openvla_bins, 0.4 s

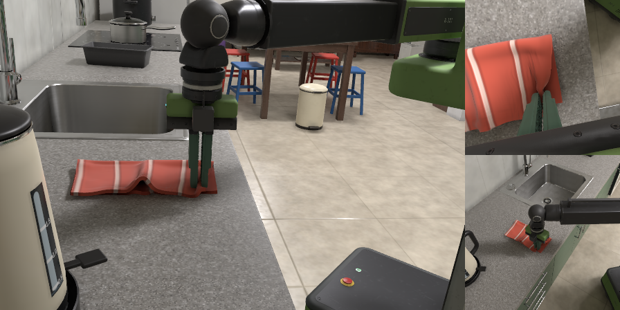R -57 41 802, -6 93 36, 99 1 14, 5. Camera 1261, 6 -93 -36

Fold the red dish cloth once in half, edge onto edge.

129 121 125 128 128 128 15
